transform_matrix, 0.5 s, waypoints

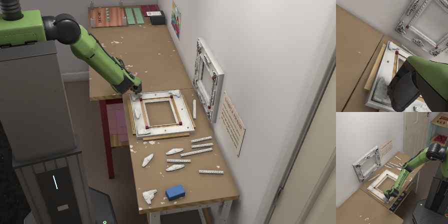R 304 -495 59, 0 -2 -100, -34 -94 2, 0, tips 24 46 82, 17 52 126, 6 44 75, -10 40 67. Base. Camera -1144 -103 1171, 71 -29 -64, -36 -93 3
matrix: 0.939 -0.343 -0.001 0.304 -0.343 -0.939 -0.022 -0.495 0.007 0.022 -1.000 0.059; gripper: 0.000; thumb: 0.024 0.046 0.082; index: 0.017 0.052 0.126; middle: 0.006 0.044 0.075; ring: -0.010 0.040 0.067
base: 0.000 0.000 0.000

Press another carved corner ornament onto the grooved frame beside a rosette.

matrix: 0.939 -0.344 -0.005 0.308 -0.344 -0.939 0.000 -0.496 -0.004 0.002 -1.000 0.043; thumb: 0.022 0.044 0.081; index: 0.017 0.048 0.124; middle: 0.006 0.044 0.074; ring: -0.010 0.040 0.066
